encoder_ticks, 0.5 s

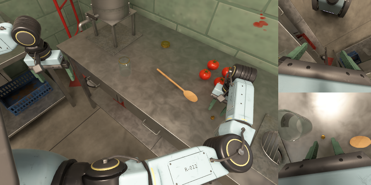R joints 33 78 -20 61 -103 106 -164, 314 -679 59, -14 11 -98, 65 76 -1, 44. L joints 105 12 -86 88 104 -98 78, 422 -5 211, 0 0 -100, 0 100 0, 110. Torso joints 239. Camera -18 -310 688, 59 -3 -81, -6 -100 -1
2419,2935,1823,2739,876,3257,182,44,3239,2182,1074,3047,3234,936,2932,110,239

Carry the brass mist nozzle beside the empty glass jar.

2301,2953,1825,2749,940,3162,190,32,3239,2182,1074,3048,3234,936,2932,110,239
